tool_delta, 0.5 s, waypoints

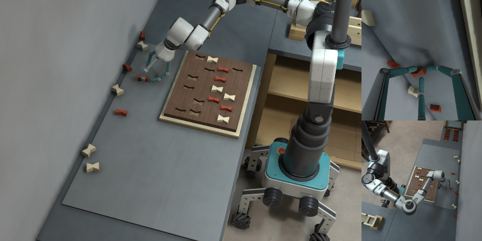R -109 1428 1399, -47 88 -1, 31 15 -94, 31, tips 0 -22 199, 19 11 200, -19 11 199. Base. Camera 2259, 2 78 63, 100 -2 0

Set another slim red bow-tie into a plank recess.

R489496477500500500501t500500500i500500500m500500500 B500500500
